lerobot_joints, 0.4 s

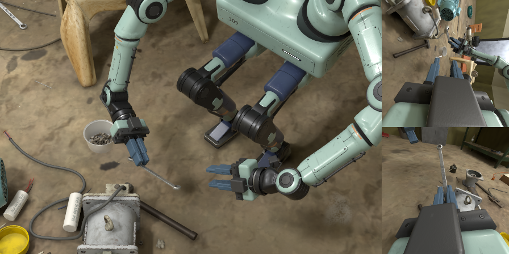R joints 15 87 -8 57 -89 -71 -4, 448 -59 291, 41 89 -19, 87 -33 36, 10. L joints 55 74 52 82 -1 41 -51, 399 154 366, 21 -86 -45, -25 -50 83, 30. Torso joints 6. Camera 1221 717 1671, -52 -41 -75, -66 75 5
{"right_j1.pos": 15.3, "right_j2.pos": 86.8, "right_j3.pos": -8.1, "right_j4.pos": 57.1, "right_j5.pos": -89.0, "right_j6.pos": -71.0, "right_j7.pos": -4.4, "right_grip.pos": 11, "left_j1.pos": 55.0, "left_j2.pos": 73.8, "left_j3.pos": 51.7, "left_j4.pos": 81.8, "left_j5.pos": -1.4, "left_j6.pos": 41.3, "left_j7.pos": -51.1, "left_grip.pos": 31, "t1.pos": 5.6}

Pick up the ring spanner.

{"right_j1.pos": 15.2, "right_j2.pos": 86.6, "right_j3.pos": -12.4, "right_j4.pos": 53.7, "right_j5.pos": -96.9, "right_j6.pos": -77.4, "right_j7.pos": -8.3, "right_grip.pos": 0, "left_j1.pos": 53.2, "left_j2.pos": 80.1, "left_j3.pos": 55.1, "left_j4.pos": 72.0, "left_j5.pos": -5.2, "left_j6.pos": 53.8, "left_j7.pos": -63.5, "left_grip.pos": 31, "t1.pos": 5.6}
